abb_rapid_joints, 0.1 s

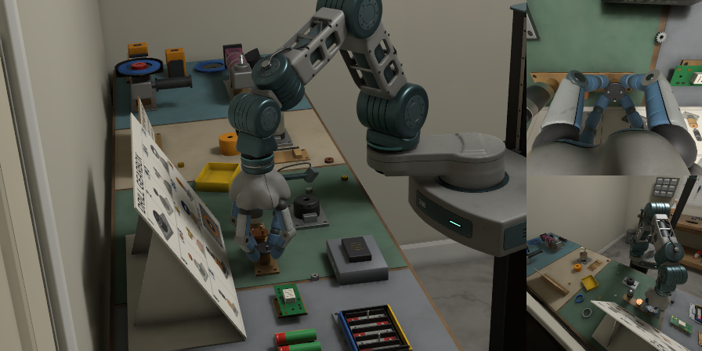R joints 31 -48 22 101 0 57 -9, 575 29 42, 0 0 -100, 90 44 0, 33, tips 0 -25 158, 26 0 158, 0 27 158, -25 0 158. Torso joints 592. Base. Camera 1201 1320 838, -40 -82 -41, -88 46 -6
MoveAbsJ [31.2,-48.4,22.1,101.3,-0.1,56.6,-8.8], vmax, fine, tool0;
g_MoveTo 32.8;
Set_thumb [0.0,-24.9,157.9];
Set_index [26.4,0.0,157.7];
Set_middle [0.0,26.9,157.9];
Set_ring [-25.4,0.0,157.6];
Set_torso [592.0];
Set_base [0.0,0.0,0.0];

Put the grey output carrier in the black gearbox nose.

MoveAbsJ [31.1,-48.3,21.6,101.1,-0.1,57.4,-8.9], vmax, fine, tool0;
g_MoveTo 17.8;
Set_thumb [0.0,-16.8,154.4];
Set_index [14.4,0.0,152.3];
Set_middle [0.0,14.7,152.4];
Set_ring [-14.9,0.0,152.6];
